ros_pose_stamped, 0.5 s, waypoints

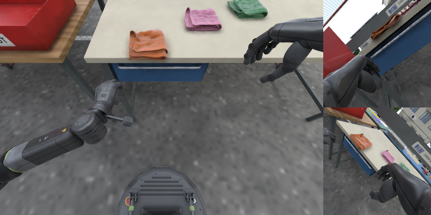R 441 -232 928, 8 3 -100, 93 35 9, 43, tips 15 18 124, 21 76 125, 4 76 126, -13 76 122, -28 78 109. L 525 181 698, 55 -2 -83, -83 4 -55, 26, tips 15 -28 124, 21 -68 125, 4 -69 125, -13 -70 122, -28 -73 109. Base. Head 0 45. Camera 214 0 1152, 47 0 -88, 0 -100 0
right_pose: {position: {x: 0.4407, y: -0.2322, z: 0.9284}, orientation: {x: 0.570, y: 0.821, z: 0.035, w: 0.024}}
right_gripper: {position: 0.0434}
right_thumb: {thumb_x: 0.0150, thumb_y: 0.0177, thumb_z: 0.1243}
right_index: {index_x: 0.0209, index_y: 0.0761, index_z: 0.1251}
right_middle: {middle_x: 0.0039, middle_y: 0.0761, middle_z: 0.1255}
right_ring: {ring_x: -0.0127, ring_y: 0.0761, ring_z: 0.1216}
right_little: {little_x: -0.0278, little_y: 0.0782, little_z: 0.1092}
left_pose: {position: {x: 0.5251, y: 0.1813, z: 0.6984}, orientation: {x: -0.662, y: 0.692, z: -0.207, w: 0.200}}
left_gripper: {position: 0.0261}
left_thumb: {thumb_x: 0.0149, thumb_y: -0.0276, thumb_z: 0.1241}
left_index: {index_x: 0.0209, index_y: -0.0682, index_z: 0.1250}
left_middle: {middle_x: 0.0041, middle_y: -0.0693, middle_z: 0.1253}
left_ring: {ring_x: -0.0126, ring_y: -0.0702, ring_z: 0.1216}
left_little: {little_x: -0.0278, little_y: -0.0725, little_z: 0.1094}
base: {forward: 0.0000, left: 0.0000, turn_left: 0.000}
head: {pan: 0.000, tilt: 0.786}

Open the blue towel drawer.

right_pose: {position: {x: 0.4411, y: -0.2332, z: 0.9277}, orientation: {x: 0.570, y: 0.821, z: 0.035, w: 0.024}}
right_gripper: {position: 0.0443}
right_thumb: {thumb_x: 0.0150, thumb_y: 0.0176, thumb_z: 0.1243}
right_index: {index_x: 0.0207, index_y: 0.0766, index_z: 0.1249}
right_middle: {middle_x: 0.0040, middle_y: 0.0763, middle_z: 0.1253}
right_little: {little_x: -0.0281, little_y: 0.0777, little_z: 0.1093}
left_pose: {position: {x: 0.5532, y: 0.0986, z: 0.6963}, orientation: {x: -0.578, y: 0.585, z: -0.404, w: 0.401}}
left_gripper: {position: 0.0302}
left_thumb: {thumb_x: 0.0146, thumb_y: -0.0244, thumb_z: 0.1246}
left_index: {index_x: 0.0209, index_y: -0.0699, index_z: 0.1253}
left_middle: {middle_x: 0.0041, middle_y: -0.0701, middle_z: 0.1255}
left_ring: {ring_x: -0.0126, ring_y: -0.0711, ring_z: 0.1217}
left_little: {little_x: -0.0278, little_y: -0.0724, little_z: 0.1094}
